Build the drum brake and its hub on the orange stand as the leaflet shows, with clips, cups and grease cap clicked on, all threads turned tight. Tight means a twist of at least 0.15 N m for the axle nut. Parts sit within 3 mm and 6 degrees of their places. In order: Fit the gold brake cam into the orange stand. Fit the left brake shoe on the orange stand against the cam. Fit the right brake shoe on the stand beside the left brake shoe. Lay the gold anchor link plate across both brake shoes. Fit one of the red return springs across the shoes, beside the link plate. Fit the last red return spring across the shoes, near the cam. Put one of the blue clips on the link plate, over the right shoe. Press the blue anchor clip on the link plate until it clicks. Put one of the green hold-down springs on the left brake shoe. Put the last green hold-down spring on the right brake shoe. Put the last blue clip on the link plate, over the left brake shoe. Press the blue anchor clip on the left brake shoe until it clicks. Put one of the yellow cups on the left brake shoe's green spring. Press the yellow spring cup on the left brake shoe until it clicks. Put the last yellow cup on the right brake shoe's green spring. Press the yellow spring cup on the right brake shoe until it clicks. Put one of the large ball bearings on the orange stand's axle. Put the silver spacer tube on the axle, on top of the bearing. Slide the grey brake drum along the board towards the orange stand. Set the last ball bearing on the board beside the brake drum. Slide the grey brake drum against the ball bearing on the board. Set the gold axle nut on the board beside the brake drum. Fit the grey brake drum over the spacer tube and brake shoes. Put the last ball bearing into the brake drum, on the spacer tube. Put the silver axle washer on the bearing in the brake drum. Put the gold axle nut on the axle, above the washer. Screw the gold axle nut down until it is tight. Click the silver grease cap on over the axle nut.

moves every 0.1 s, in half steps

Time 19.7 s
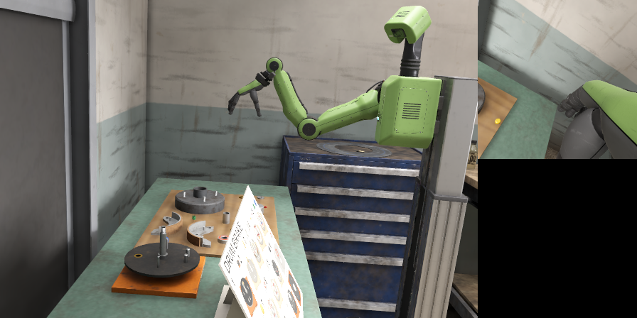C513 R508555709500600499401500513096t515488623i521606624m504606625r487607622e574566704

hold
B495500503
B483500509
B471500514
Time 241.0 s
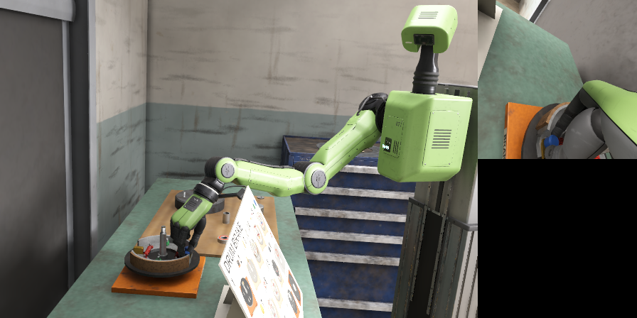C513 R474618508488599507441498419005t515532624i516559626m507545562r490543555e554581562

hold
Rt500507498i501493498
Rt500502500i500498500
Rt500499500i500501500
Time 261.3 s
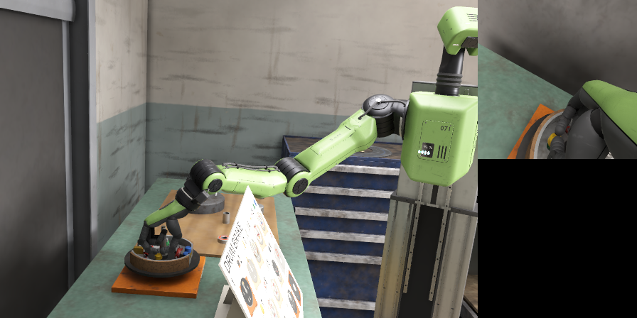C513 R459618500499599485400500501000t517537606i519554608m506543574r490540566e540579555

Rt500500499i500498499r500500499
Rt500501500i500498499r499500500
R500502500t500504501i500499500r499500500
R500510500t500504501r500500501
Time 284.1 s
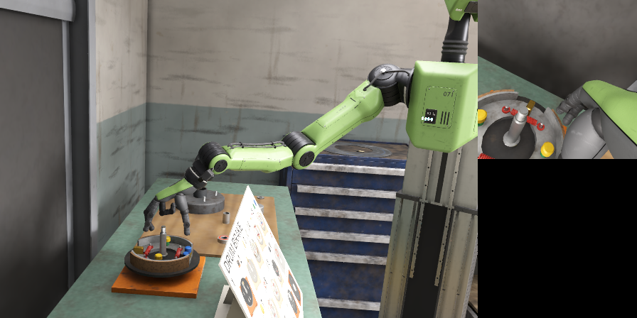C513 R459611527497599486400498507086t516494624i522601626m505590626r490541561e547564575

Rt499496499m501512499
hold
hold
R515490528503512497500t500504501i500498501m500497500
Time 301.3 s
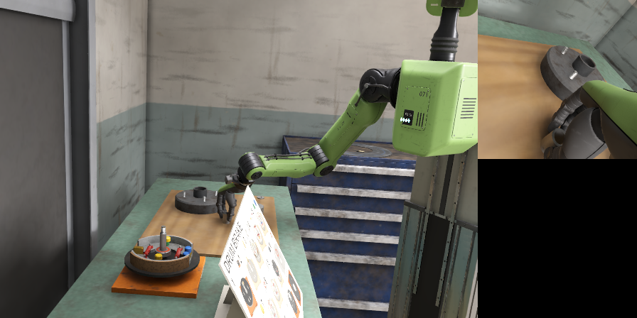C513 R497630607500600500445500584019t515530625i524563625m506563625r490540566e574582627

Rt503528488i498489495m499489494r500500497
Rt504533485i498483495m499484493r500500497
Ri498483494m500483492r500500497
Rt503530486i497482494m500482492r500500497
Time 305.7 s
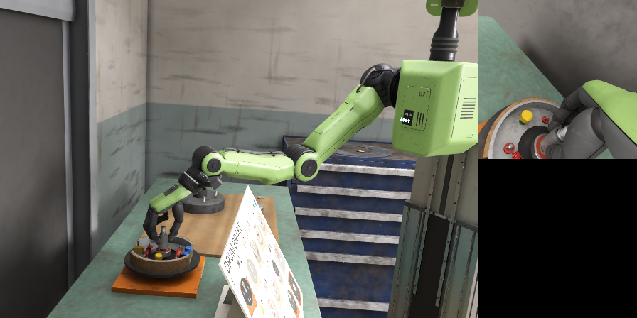C513 R460613513498600497407497464015t515533623i524563625m505563625r490544556e547570560

R500506500
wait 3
Rt501519493i498490497m500490496
Rt500506498i499497499m500496499
Rt500499500i500501500m500501500
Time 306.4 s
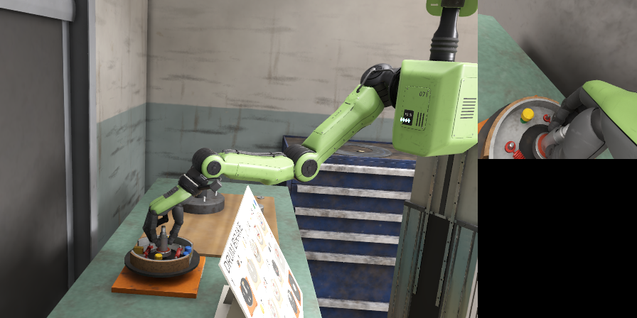C513 R460614513497600497407497464016t515533624i523563625m505563625r490544556e547570561

Rt500498500i500502500m500502500
Rt500498500i500503500m500503500
Rt500498500
R499496498
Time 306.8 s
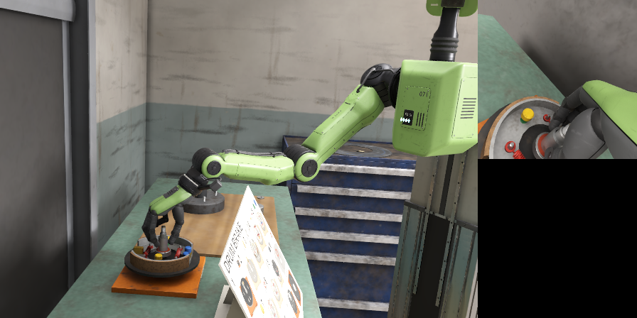C513 R460614513497600497407497464022t514530624i524566625m505567625r490544556e547570561

R499474498t500498500i500499500r500499502
R499450498t500494500i500503500m500504500r500498506
R498428501t500486500i500512500m501512500r500497506
R497422510499504498500t501479500i500521500m501520500r500498506
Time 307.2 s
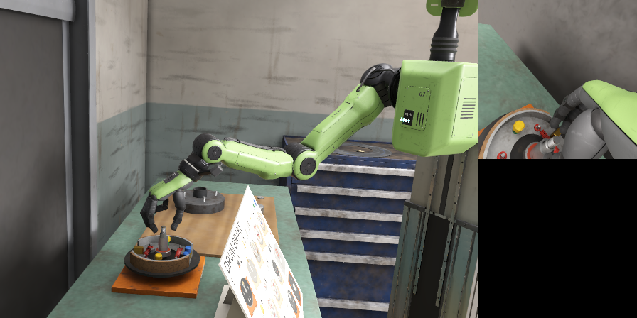C513 R460602513497600497407496464040t514520624i524574625m506575625r490541561e546569560

R491446549501520491500t501477500i500523500m501522500r500499505
R487478591502534484500i500515500
R485502614503544480500t500492500
R487516619503548481500
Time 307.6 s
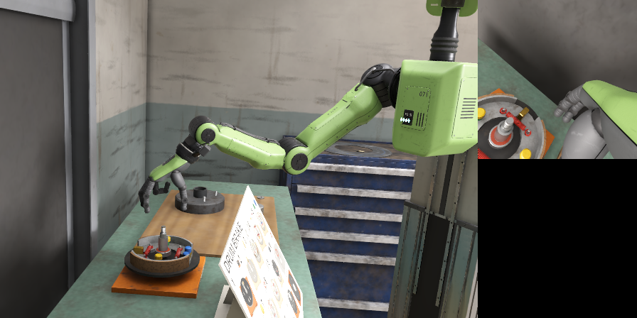C513 R458598530507600498401506486077t515501624i524593625m506593625r490540565e542567567

R492522621504548483500
R495520623505548485500
R497514624506550487500
R500512625505550490500
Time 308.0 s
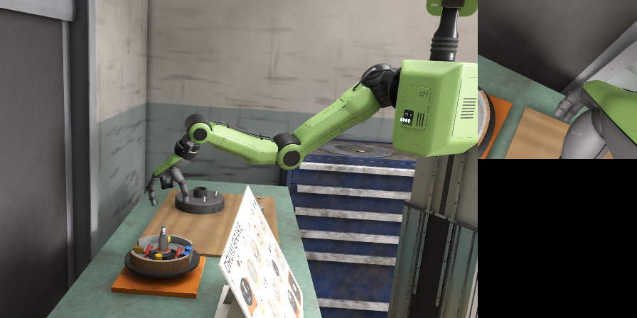C513 R456602559518598495406518528079t515500624i524593625m506594625r490540566e539566580

R504512625505550491500
R508508624508550493500
R511502625509550494500
R514500623509552496500
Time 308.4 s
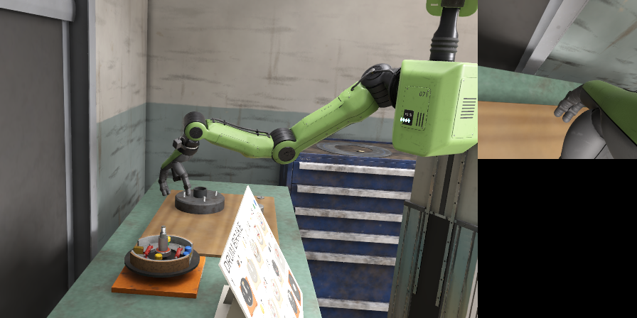C513 R458604586520598493424520562079t515500624i524593625m506594625r490540566e538565593

R516498623510552498500
R518494622511554500500
R523492618512554502500
R524492615512554504500
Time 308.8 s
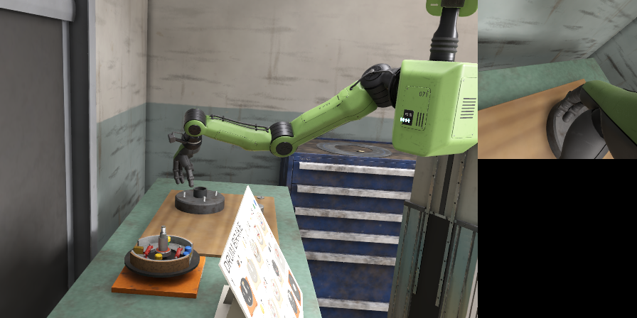C513 R462602611516598493456514589079t515500624i524593625m506594625r490540566e538562605

R527492612513554506500
R527494607513554506500
R529498600512554508500
R529504596512554508500
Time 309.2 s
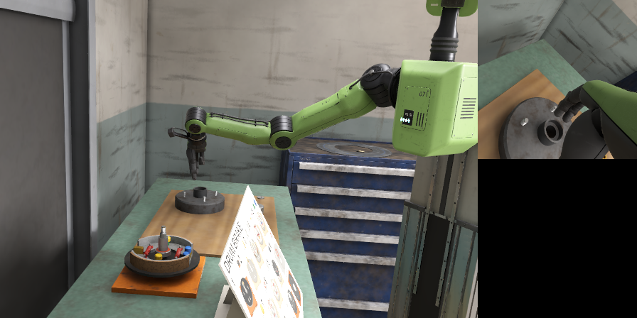C513 R467602635509600496495504600079t515500624i524593625m506594625r490540566e539558615

R530520587513552510500
R529536573511550511500
R525550548506542509500
R518552523502528506500
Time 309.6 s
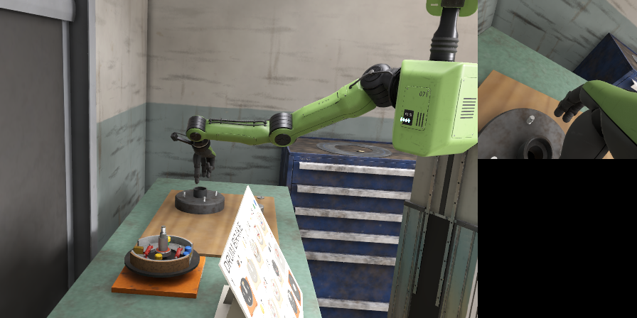C513 R472610648501600499529500596079t515500624i524593625m506594625r490540566e539556618

R511534506501514504500
hold
hold
hold
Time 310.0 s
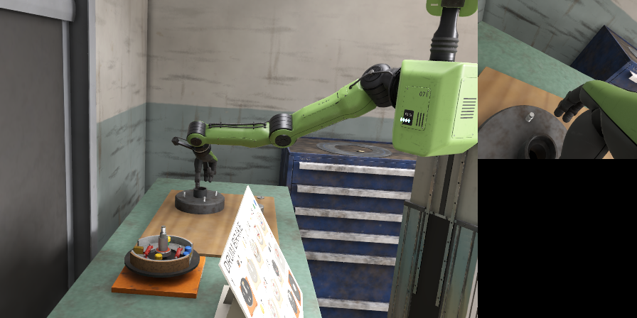C513 R473613649500600500532500595079t515500624i524593625m506594625r490540566e539557617

hold
hold
R494524500500484500500
R490546502500470500500
R492548501500472500500
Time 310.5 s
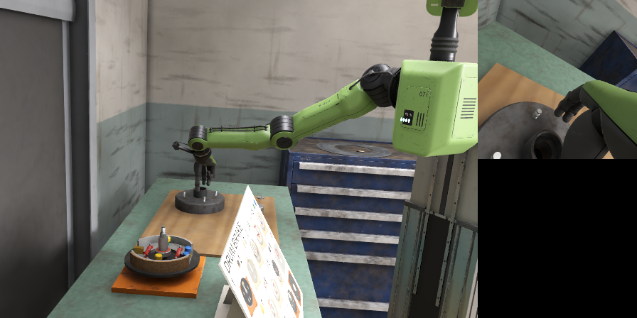C513 R472617649500600500525500597079t515500624i524593625m506594625r490540566e540559617

R496536500500480500500
R497520499500490500500
R500506500500496500500
R500500500
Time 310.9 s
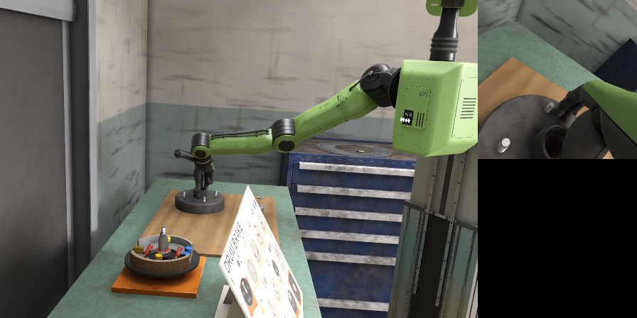C513 R471623649500600500512500599079t515500624i524593625m506594625r490540566e541561617

Rt500506500i500495500m500496500
Rt500507500i500494500m500495500
Rt500507500i500494500m500495500
Rt500506500i500494500m500495500
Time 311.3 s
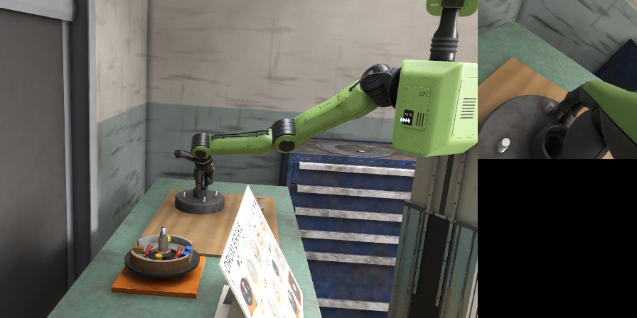C513 R471623649500600500512500599068t515505624i524587625m506589625r490540566e541561617

Rt500501500i500494500m500495500
Ri500495500m500495500
R500500500i500495500m500495500
Ri500495500m500495500
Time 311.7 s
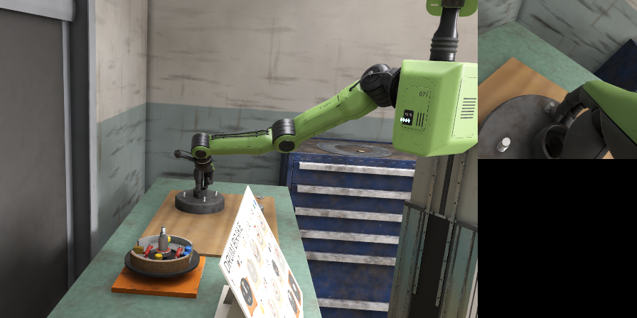C513 R471623649500600500512500599062t515506624i524581625m506583625r490540566e541561617

Ri500495500m500495500
Ri500495500m500495500
Ri500495500m500495500
Ri500495500m500495500
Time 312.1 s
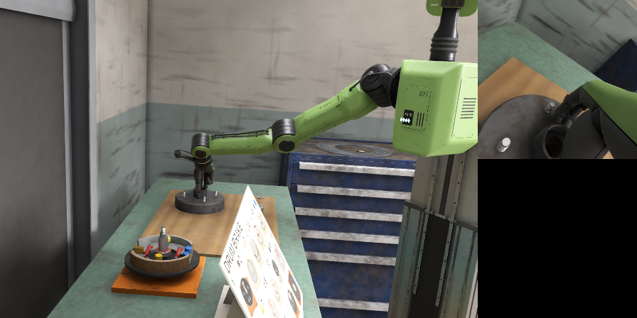C513 R471623649500600500512500599055t515506624i524574625m506577625r490540566e541561617

Ri500495500m500495500
Ri500495500m500495500
Ri500495500m500495500
Ri500495500m500495500
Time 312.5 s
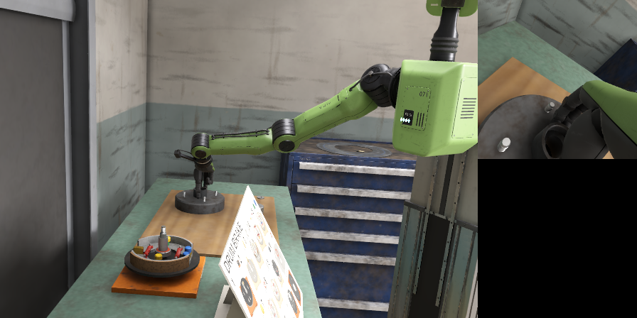C513 R471623649500600500512500599050t515506624i524569625m506571625r490540566e541561617

Ri500495500m500495500
Ri500499500m500495500
Ri500501500m500495500
Rt500512500i499495499m500497499
Rt501527498i498488497m499491496r500500498
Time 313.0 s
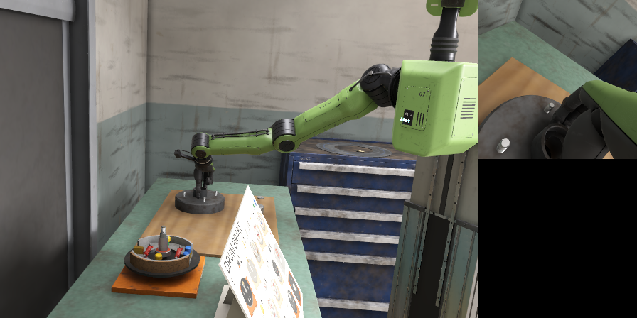C513 R471623649500600500512500599045t515506624i524566626m506566626r490540566e541561617

Rt502540493i498482494m499485493r500500497
Rt503542491i498481493m499483492r500500497
Rt503543489i497478492m499481491r500500497
Rr500500497
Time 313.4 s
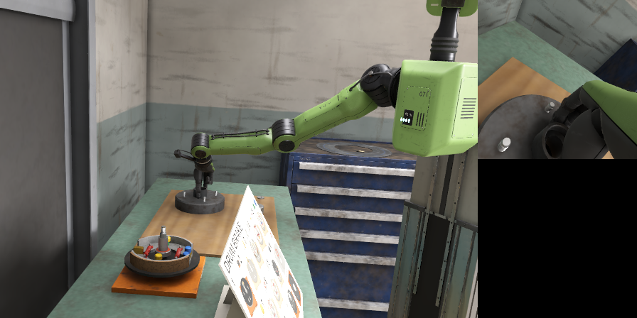C513 R471623649500600500512500599042t515509624i524565625m505566625r490540562e541561617

Rr500500497
Rr500501497
R501500502
hold
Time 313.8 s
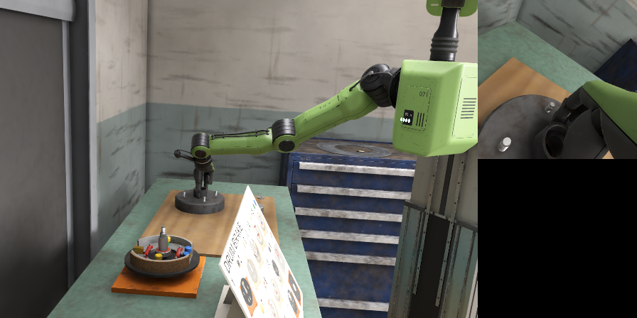C513 R471623649500600500512500599041t515509624i523566626m504566625r490541558e541561617

Rr500501498
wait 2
R501496502500502500500t502542490r500501499
R501492502
R501488502
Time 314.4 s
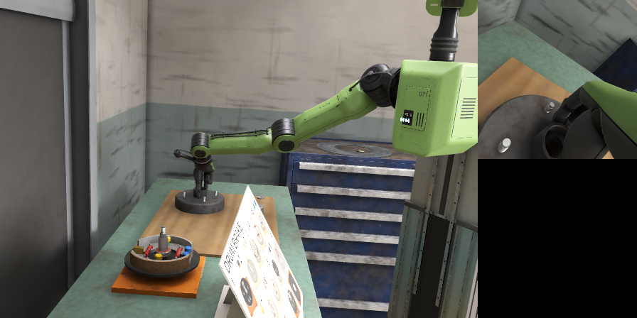C513 R471623649500600500513500599041t515509625i523565626m504565625r490543556e541561617

R501484502502502499500
R501482502
R500478500
R499474496501502502500
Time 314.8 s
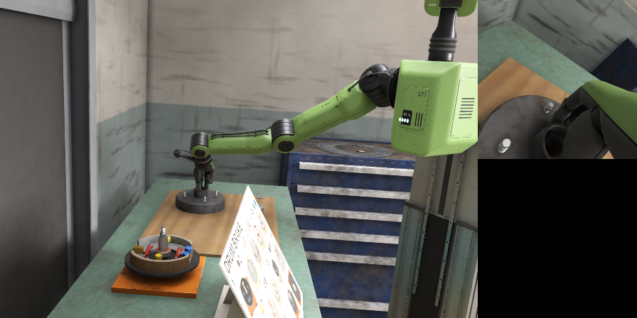C513 R472623649501600500514499599041t515509625i524566626m504566625r490543556e542561617

R499474496
R499478496t501541489
R499472498
hold
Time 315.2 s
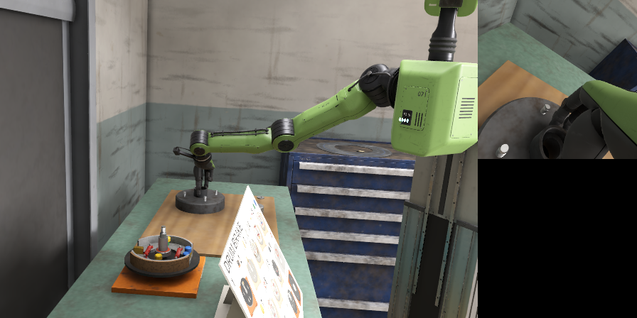C513 R471620649501600501515499599041t515510625i524566626m504566625r490543556e542560618

R501482497498500501500
R501488497
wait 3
R503490497
hold
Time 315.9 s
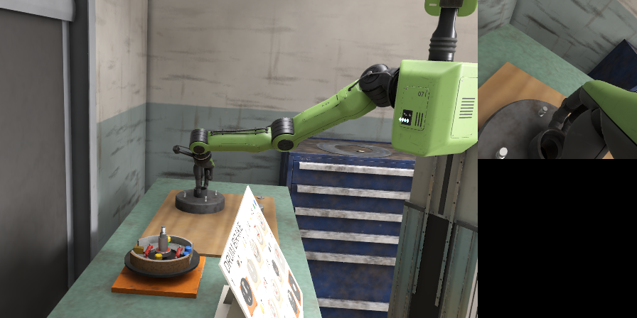C513 R471619649501600501515499599041t514510624i524566626m504566625r490543556e541560618

hold
R503500497t500521497i498488496m501490496
Rt500499500i500499500m500499500
Rt500499500i500502500m500501500
R501500497t500498500i500502500m500502500
